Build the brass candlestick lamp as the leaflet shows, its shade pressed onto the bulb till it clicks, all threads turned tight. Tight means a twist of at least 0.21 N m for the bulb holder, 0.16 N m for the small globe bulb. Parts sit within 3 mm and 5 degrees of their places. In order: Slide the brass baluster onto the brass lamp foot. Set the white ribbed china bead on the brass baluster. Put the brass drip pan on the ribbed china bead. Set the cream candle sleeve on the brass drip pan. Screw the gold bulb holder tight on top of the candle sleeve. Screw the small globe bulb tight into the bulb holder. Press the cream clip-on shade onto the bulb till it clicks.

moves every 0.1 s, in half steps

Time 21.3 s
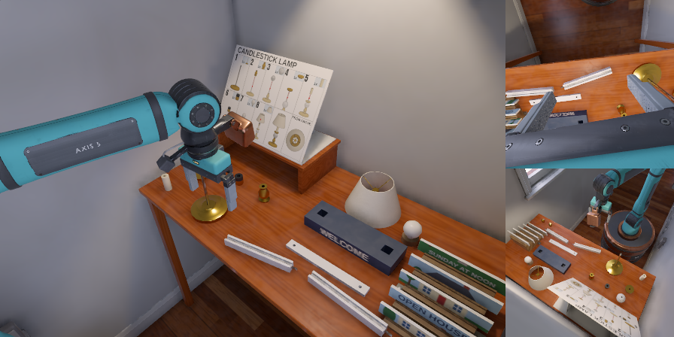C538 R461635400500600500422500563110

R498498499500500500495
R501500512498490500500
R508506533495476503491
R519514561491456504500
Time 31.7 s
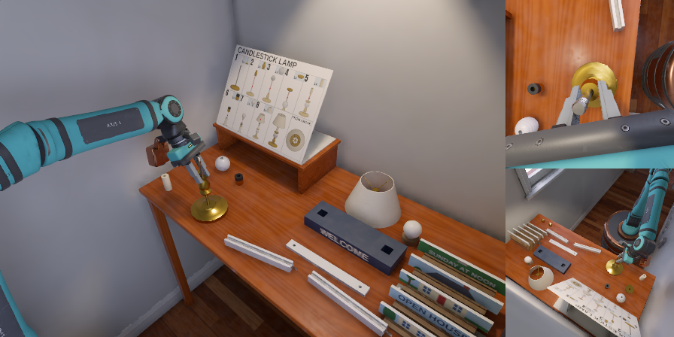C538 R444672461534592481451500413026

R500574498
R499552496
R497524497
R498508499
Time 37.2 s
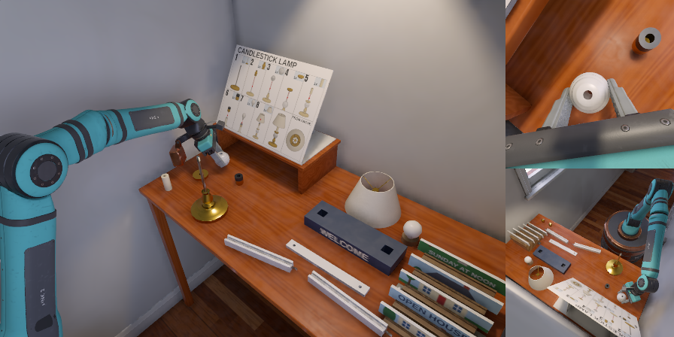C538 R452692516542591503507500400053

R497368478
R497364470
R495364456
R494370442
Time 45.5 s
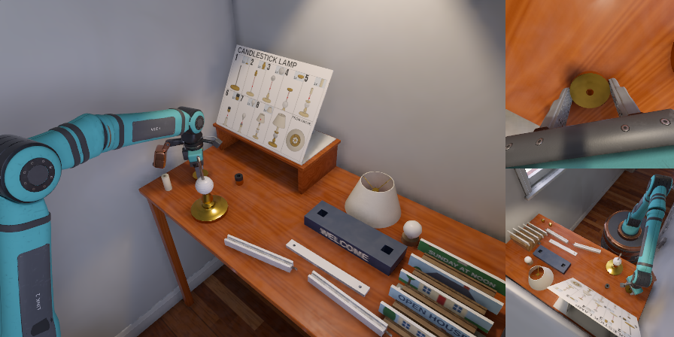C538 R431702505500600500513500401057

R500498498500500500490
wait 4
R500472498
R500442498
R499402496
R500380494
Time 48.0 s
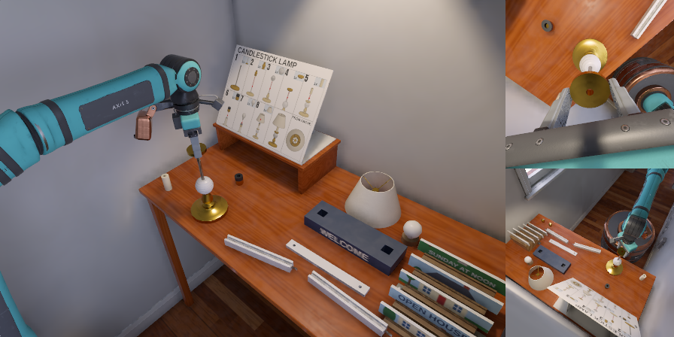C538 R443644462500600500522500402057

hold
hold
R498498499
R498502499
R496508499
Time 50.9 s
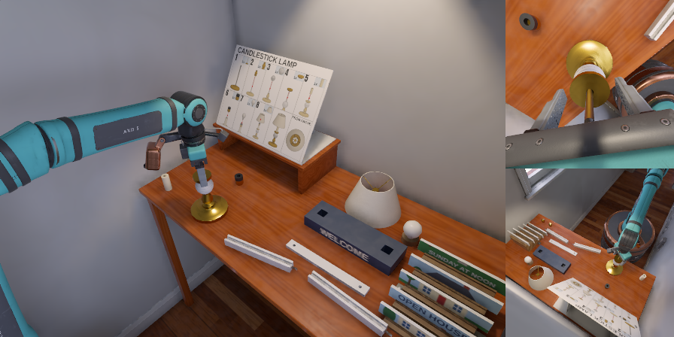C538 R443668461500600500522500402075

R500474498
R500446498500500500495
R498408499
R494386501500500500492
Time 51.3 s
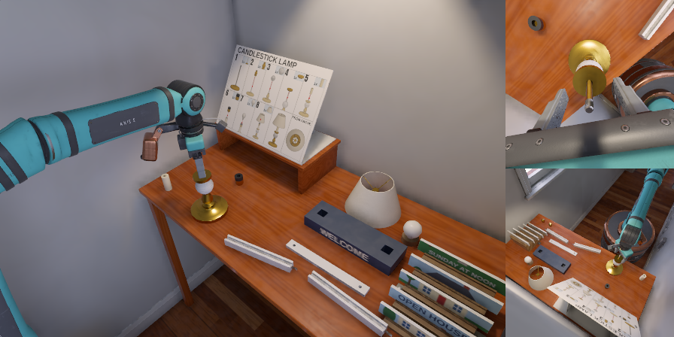C538 R443658461500600500522500402062

R472390519
R446414538500500500492
R418462560500498500500
R401502572500496500496
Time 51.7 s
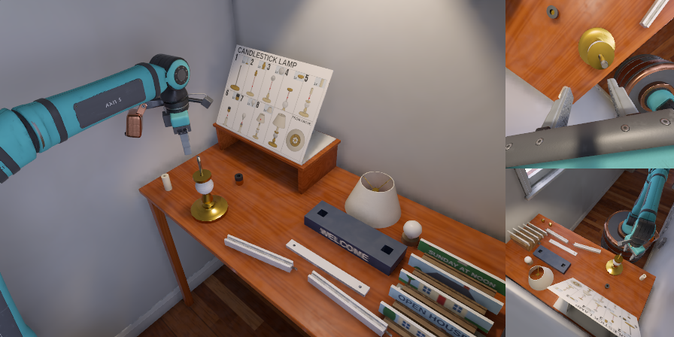C538 R433645469500600500523500403050

R392530579500488500500
R390538581500480500500
R394546578502470501500
R399556573502464501500
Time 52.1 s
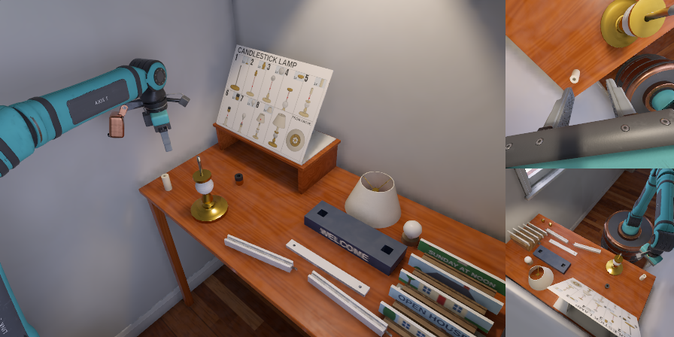C538 R416651482501600499533499406050

R418578558502466501500
R438600542500474502500
R463614526500482502500
R479616514
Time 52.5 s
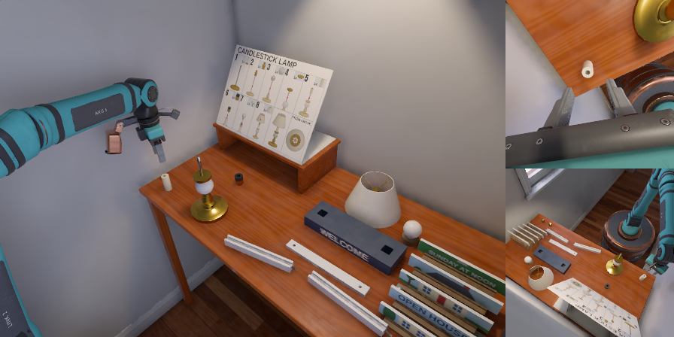C538 R404671492500600500550499413050

R491596504
R496570499500498500500
R500538498
R500516498
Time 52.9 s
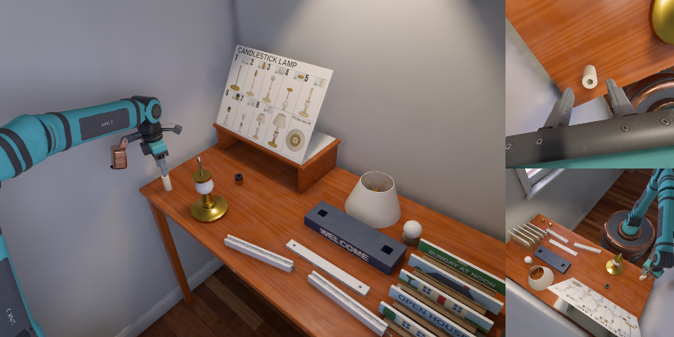C538 R403683493500600499551499414050

hold
hold
hold
R500518498
R500540498
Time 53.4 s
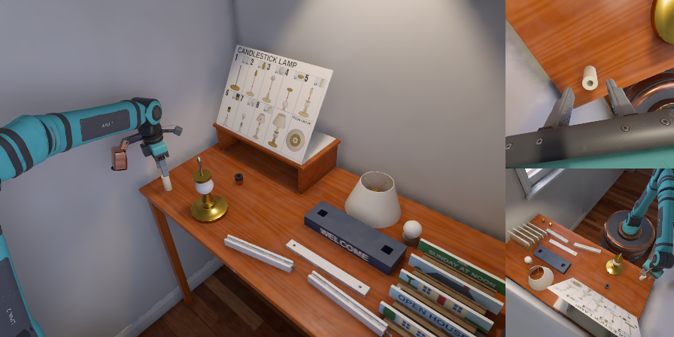C538 R403685493500600500551499414050

R501554498
R501548498
R501530496
R500512498
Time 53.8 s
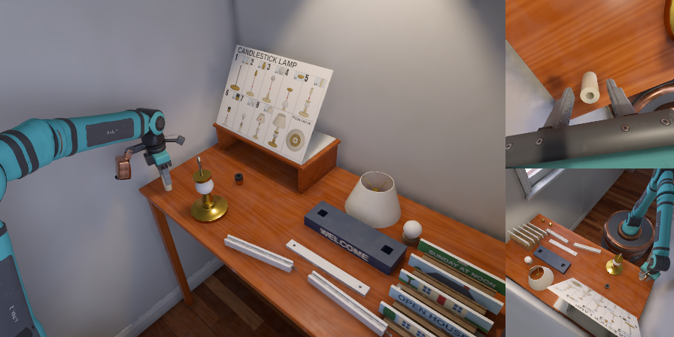C538 R403693493500600500551499414050

hold
R500498498502500500460
R500498498502500500460
R500498498500500500460
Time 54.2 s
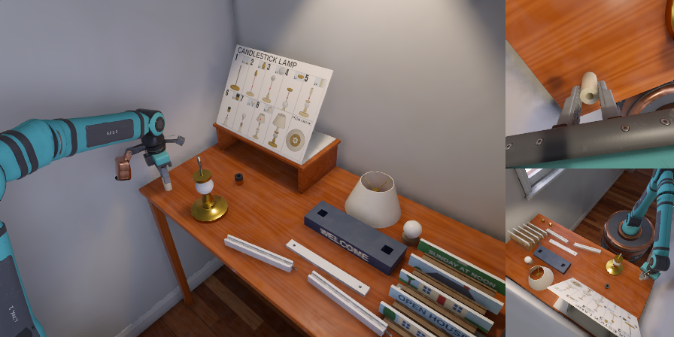C538 R403694493501600500551500414025

R500496498500500500475
hold
hold
hold
R501474498
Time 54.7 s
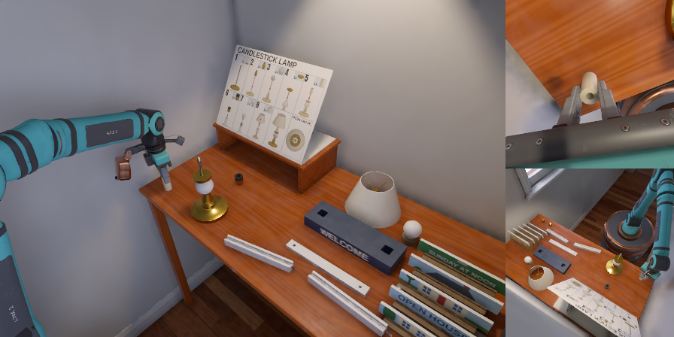C538 R403693493501600500551500414025

R501448498
R503412495
R506390492500502500500
R513374486500506500500
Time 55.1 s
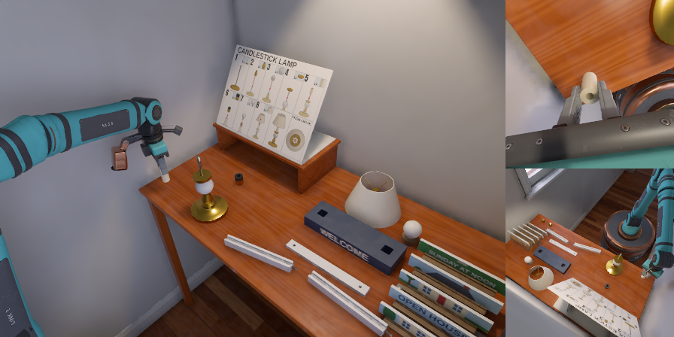C538 R403680492501600500551500414025

R520370483500508500500
R531370476500510500500
R539372467500512500500
R552380460500516500500
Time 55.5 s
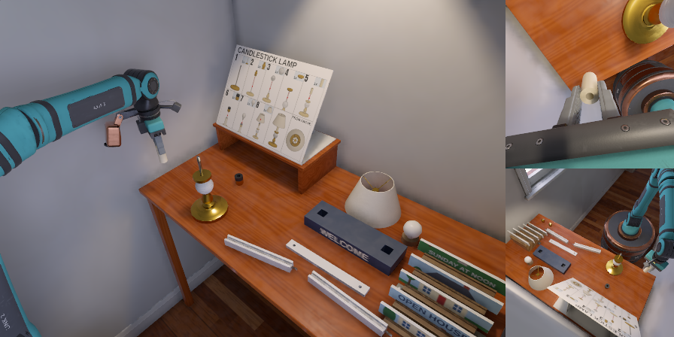C538 R408657488500600500546500411025

R560388452500520500500
R572400443500524500500
R581412436500526500500
R586424433500528500500
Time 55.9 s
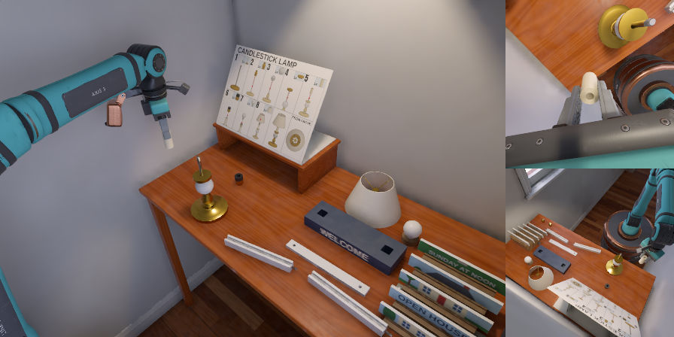C538 R420639479500600501533501406025

R588436432500528498500
R586452433500528498500
R581470436500526498500
R567496446498522500500
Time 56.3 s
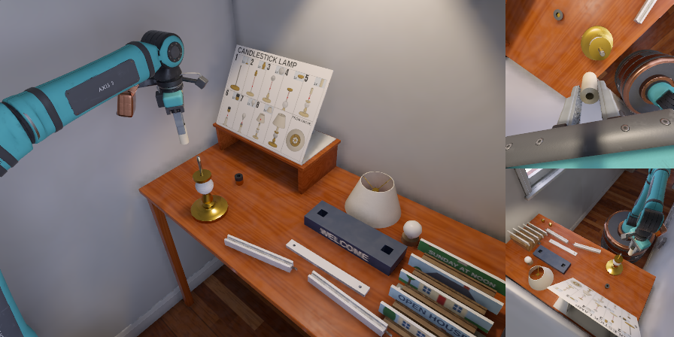C538 R436629467500600501516501401025

R551520458498516499500
R531538476500510498500
R516540488
R503526495500502500500
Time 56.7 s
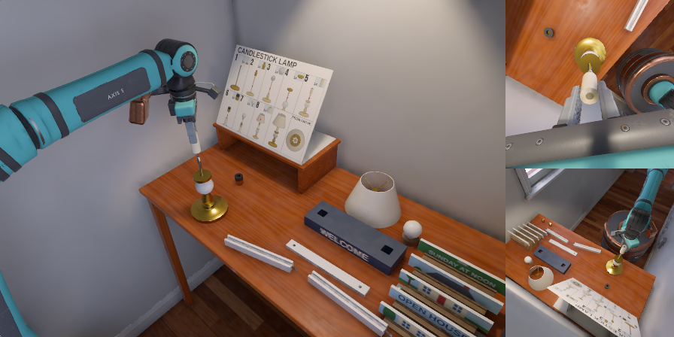C538 R443635461500600500508500400025

hold
R498500499
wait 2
R500500498
R500506498
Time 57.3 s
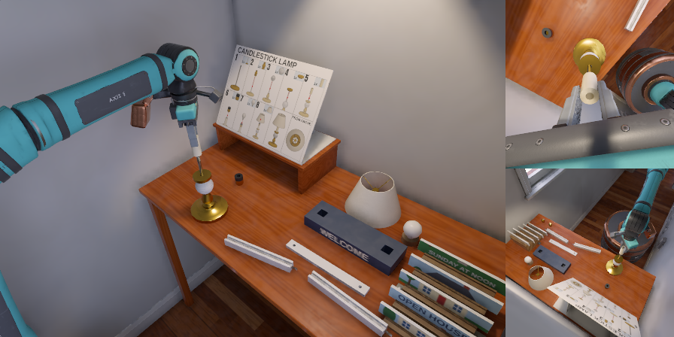C538 R443636461500600500508500400025

R498510499
R498512499
R498510499
R500510498
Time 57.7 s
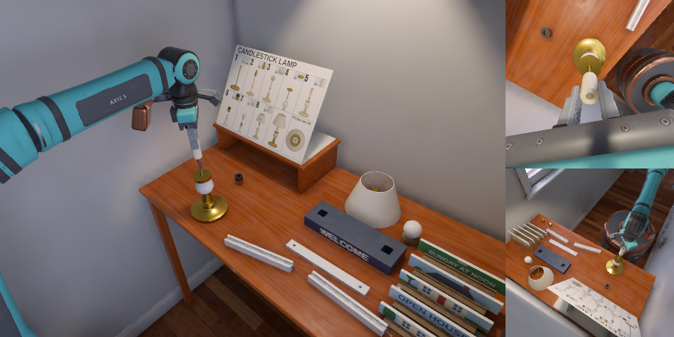C538 R443639461500600500508500400025

R500508498
hold
hold
hold
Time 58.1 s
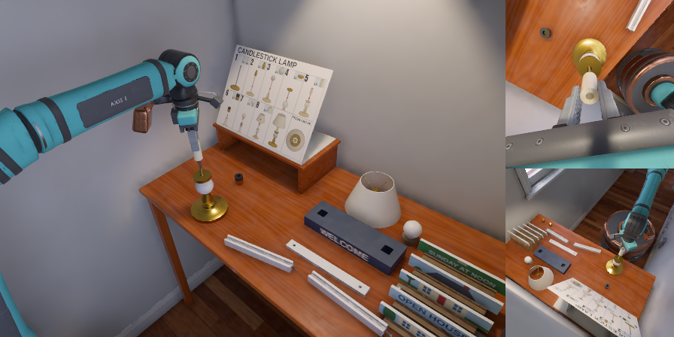C538 R443640461500600500508500400025

R498516499
R498538499
R498560499
R500568498
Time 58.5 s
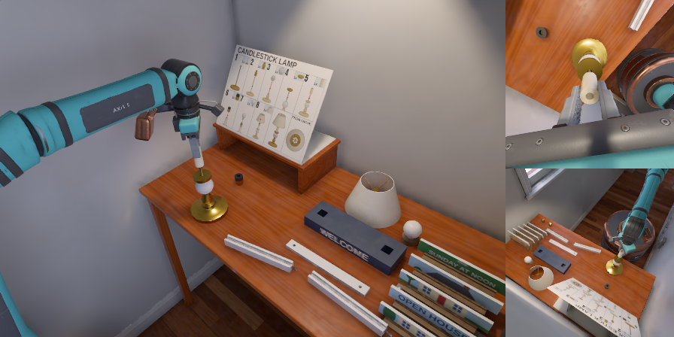C538 R443648461500600500508500400025

R500562498
R500546498
R498524499
hold
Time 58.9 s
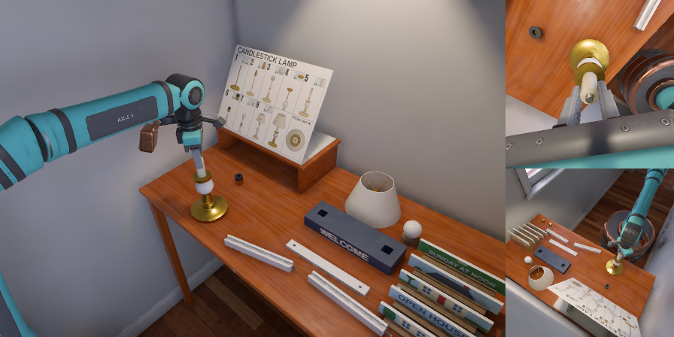C538 R443656461500600500508500400025

hold
hold
R500498498500500500518
hold
hold
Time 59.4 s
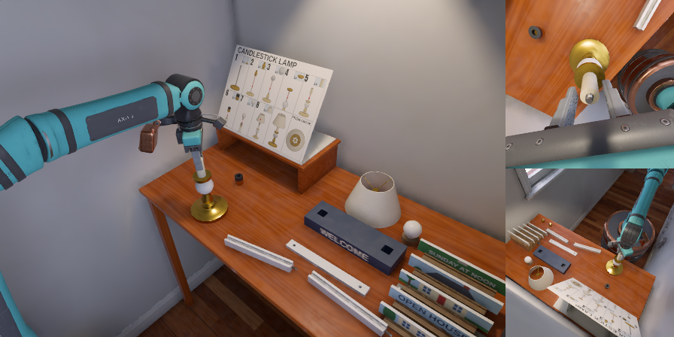C538 R443656461500600500508500400043

hold
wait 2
R500474500
R500450502500500500504
R512428516502502500500
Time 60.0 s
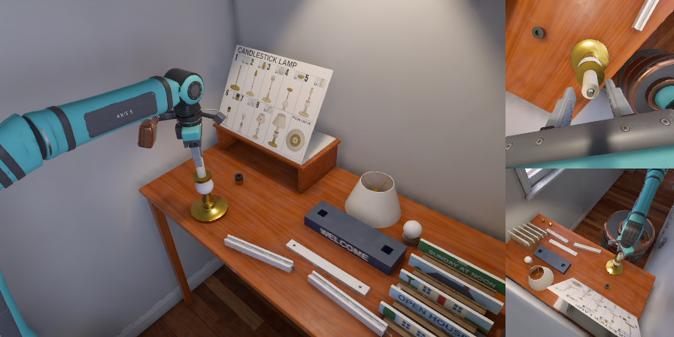C538 R443651462500600500508500400047

R525428535500504500503
R547464563500506500500
R562510581500508500500
R568550590500508500500
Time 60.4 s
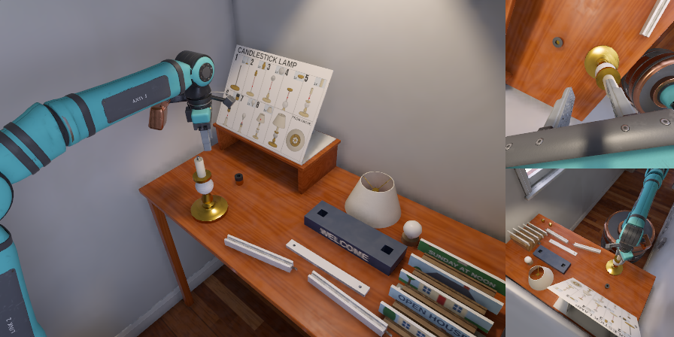C538 R451645471500600500505500400049

R565570587500508500503
R557582579500508500500
R550592568501508498500
R540602554501508498500
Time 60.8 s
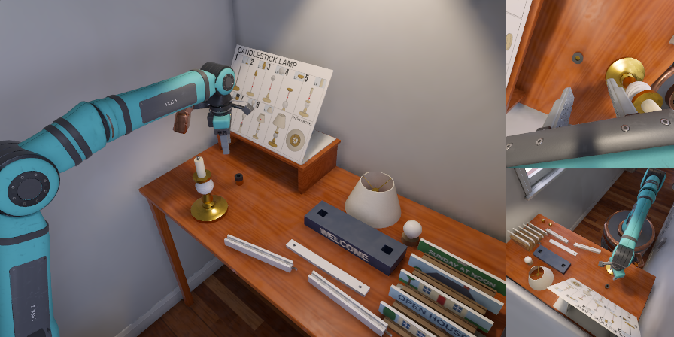C538 R463662487500600500499500400052

R533608541501508498500
R521610528502506500500
R515606517502504500500
R506588509502504500500
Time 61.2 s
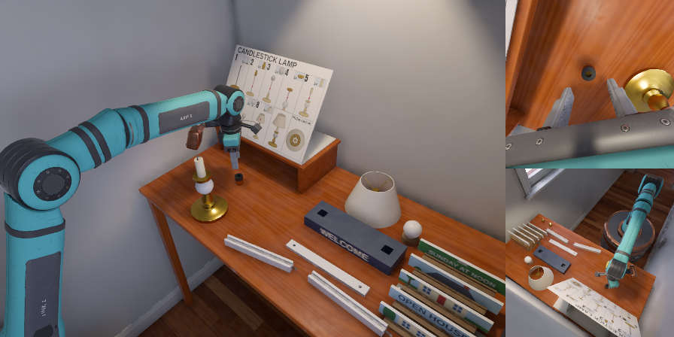C538 R467682493500600500495500400052

R502566501
R500536500
R500514498500500500500
hold
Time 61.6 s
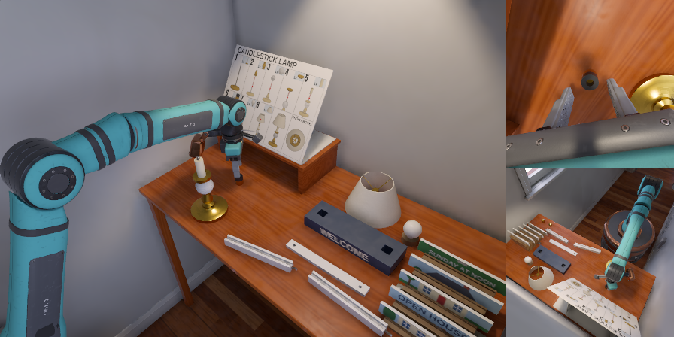C538 R467689493500600500494500400052

hold
R498520499
R498544499
R498560499
R500556500
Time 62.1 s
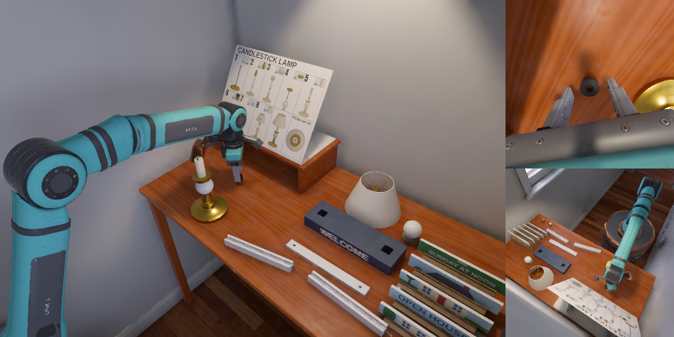C538 R467696493500600500494500400052

R500534498
hold
hold
R500496498500500500460
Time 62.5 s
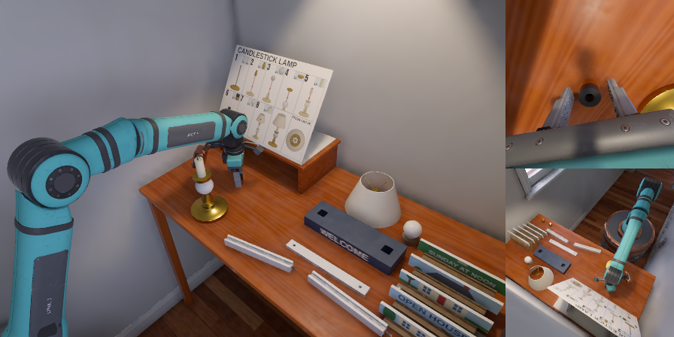C538 R467700493500600500494500400052

R500498500500500500460
R500498500500500500460
R498498499500500500471
hold
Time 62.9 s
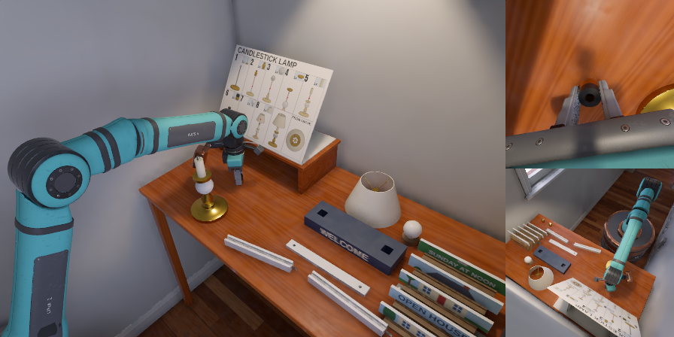C538 R467700493500600500494500400029

hold
R500474498
R500446498
R498410499
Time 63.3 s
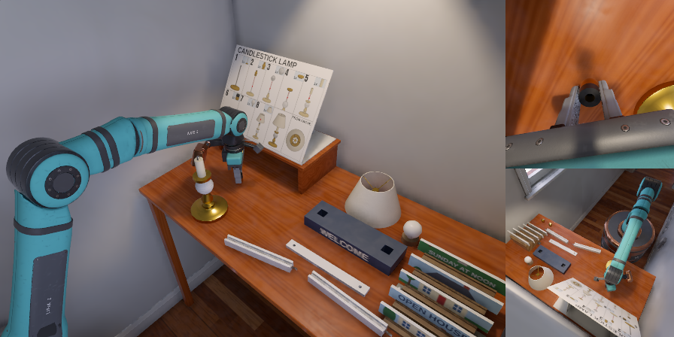C538 R467697493500600500494500400029

R497386497500498500500
R494370493500496500500
R493364489500494500500
R488362484500492500500
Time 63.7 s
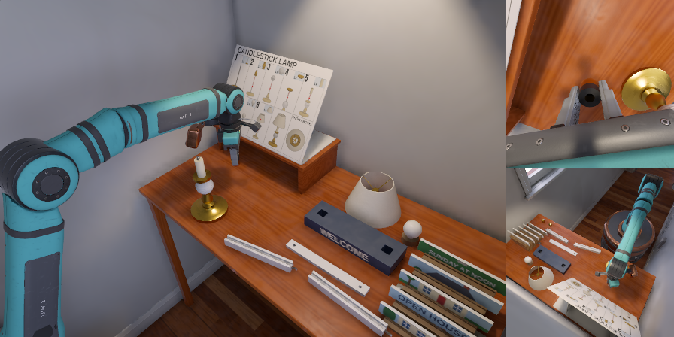C538 R467675492500600500496500400029

R485362481500488500500
R479364472500482500500
R472372462500476500500
R457386443500464500500
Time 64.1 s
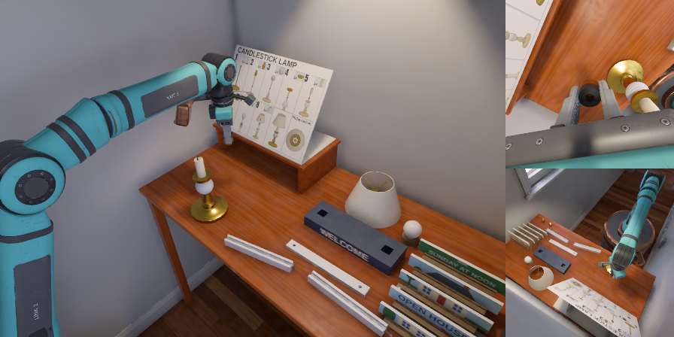C538 R463651487500600500507500400029

R445404427500454500500
R432436412500444500500
R429466405500440500500
R432492408498442500500
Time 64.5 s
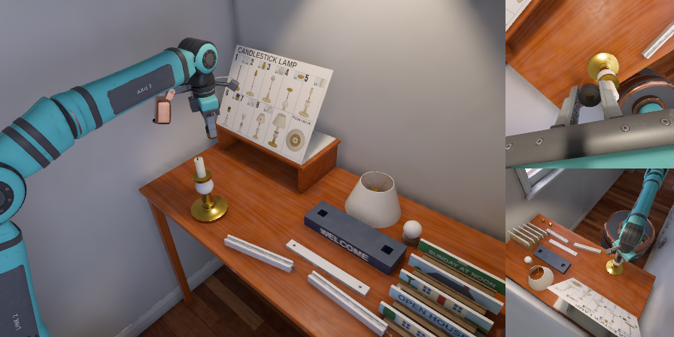C538 R452638473500600501539501408029

R441508420498448499500
R460524446498464500500
R476534469498480500500
R491526488
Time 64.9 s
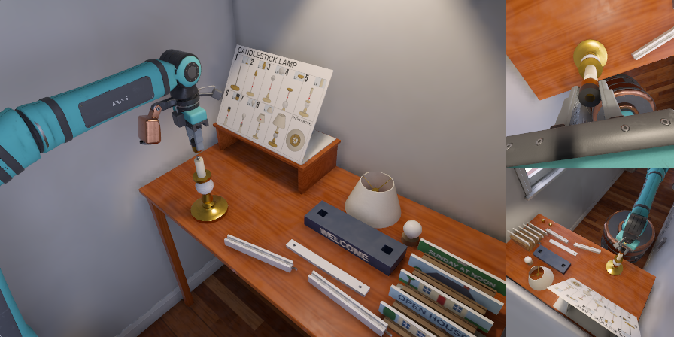C538 R444640462500600500560500420029

R495512495
hold
hold
hold
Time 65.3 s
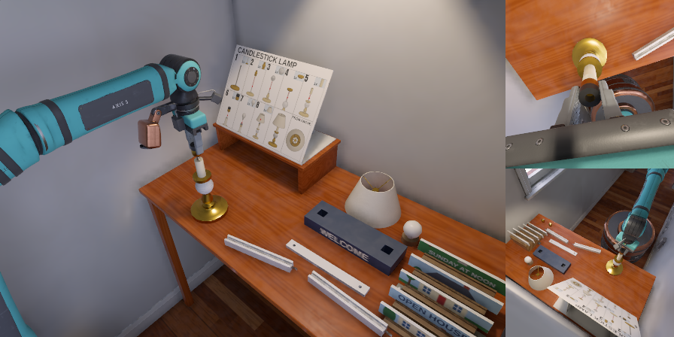C538 R443643461500600500561500421029

R500498498
R500502498
R500508498
R500510498
R500512498
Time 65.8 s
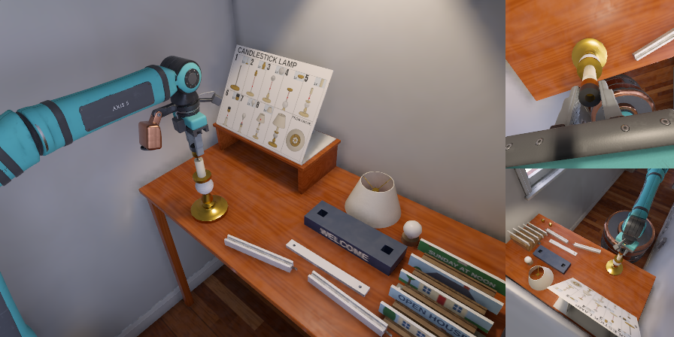C538 R443645461500600500561500421029

R500510498
R498510499
R500508498
R500502498
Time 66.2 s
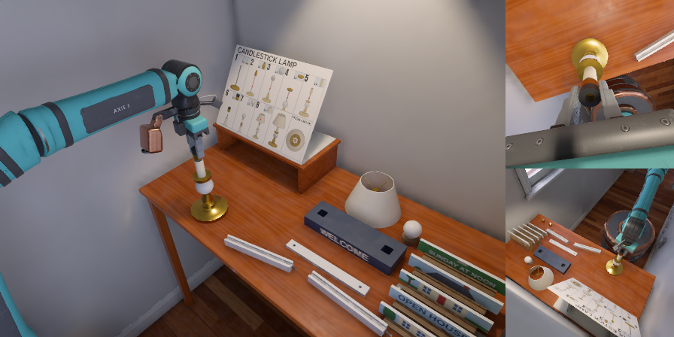C538 R443647462500600500561500421029

hold
hold
R500500498500546500500
R500500498500592500500
R499500496500624500500
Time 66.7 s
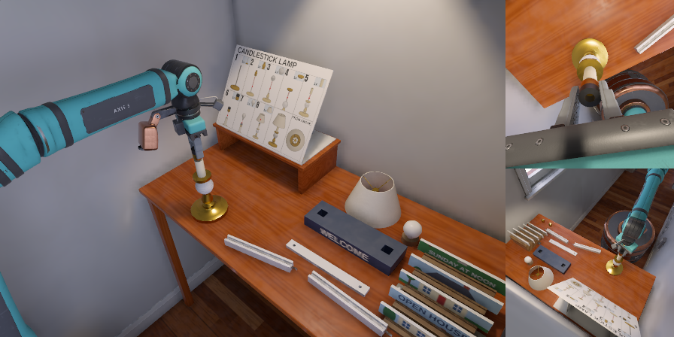C538 R443647462500600500540500408029

R499500496500630500500
R500500498500632500500
R500500498500632500500
R500500498500632500500
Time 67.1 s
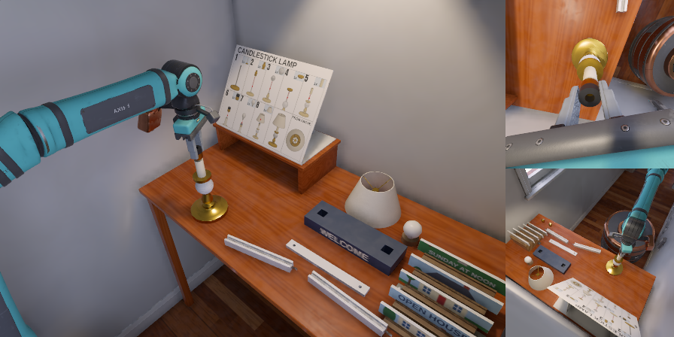C538 R443647461500600500460500408029

R500500498500632500500
R500500498500632500500
R500500498500632500500
R498500499500632500500
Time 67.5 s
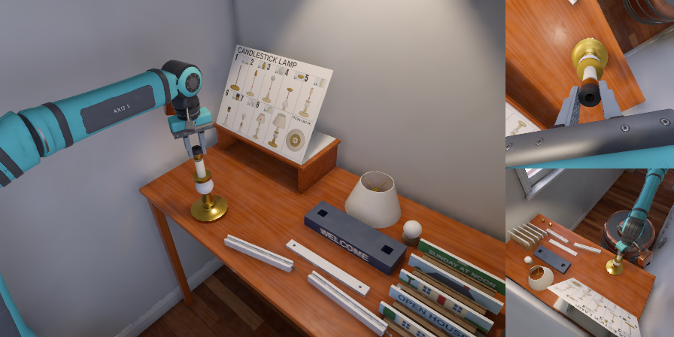C538 R443647461500600500405500468029

R500500498500632500500
R500500498500632500500
R500500498500632500500
R500500500500632500500
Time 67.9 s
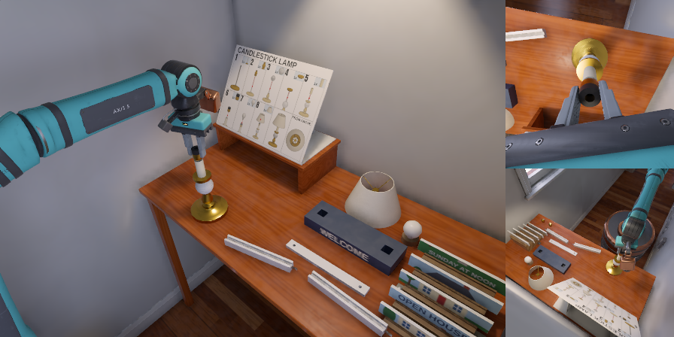C538 R443647461500600500413500549029

R500500500500632500500
R500500500500632500500
R500500500500632500500
R500500500500632500500
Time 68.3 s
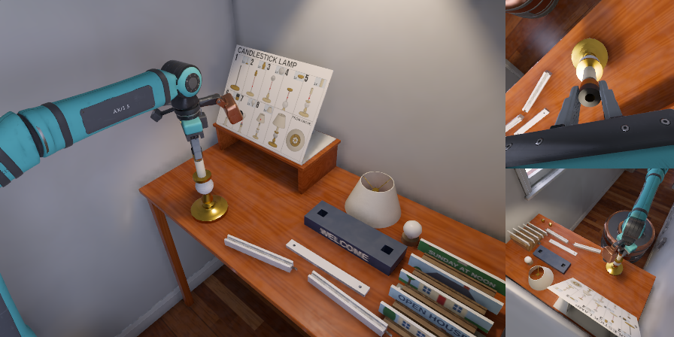C538 R443647461500600500477500597029

R500500498500632500500
R500500498500632500500
R501500498500632500500
R501500498500632500500
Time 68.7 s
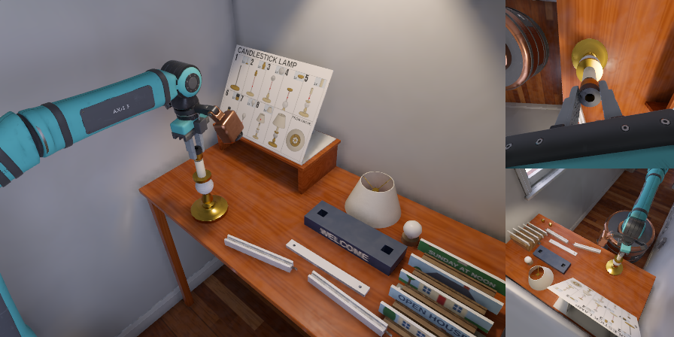C538 R443647462500600500557500582029

R501500498500632500500
R501500498500632500500
R501500498500632500500
R501500498500632500500
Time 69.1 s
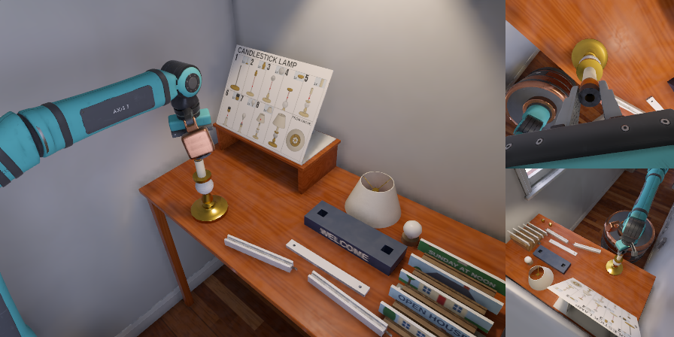C538 R443647462500600500599500513029

R500500498500624500500
R500500498500586500500
hold
hold
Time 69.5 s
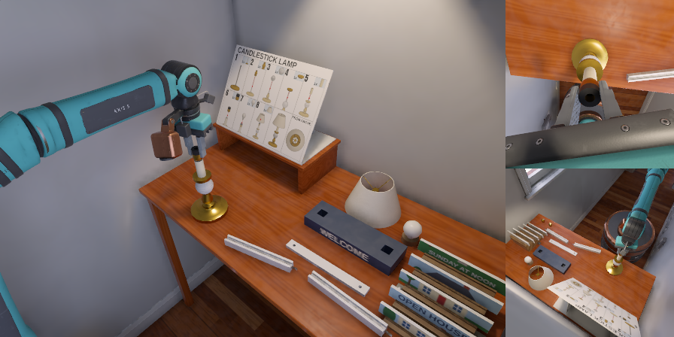C538 R443647462500600500590500457029

hold
hold
R500498498
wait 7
R500498498500498500511
R500500498500488500500
R499498496500450500500
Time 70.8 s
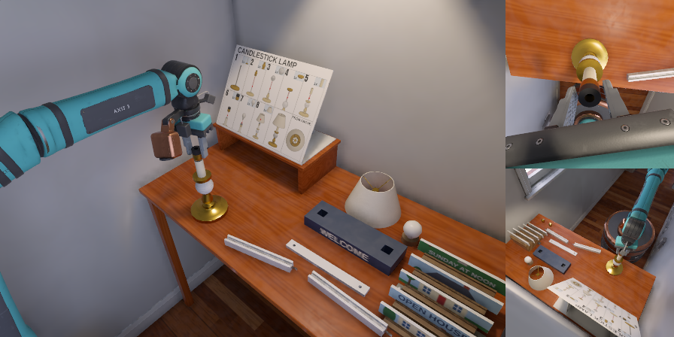C538 R443647462500600500590500457040

R499498496500408500500
R498496499500378500500
R498496499500370500500
R498496499500370498500
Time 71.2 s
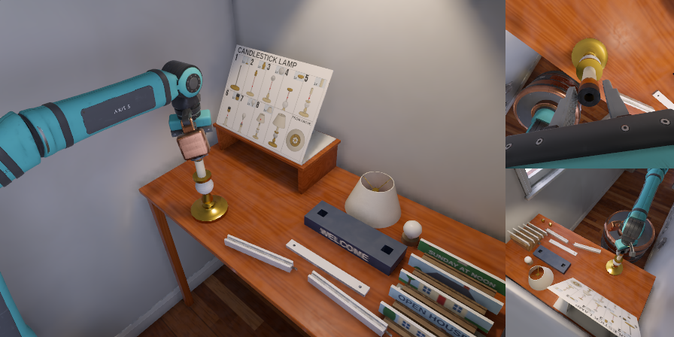C538 R443647461500600500597500523040

R500496498500370498500
R500498498500370500500
R500498498500370500500
R500498498502370500500
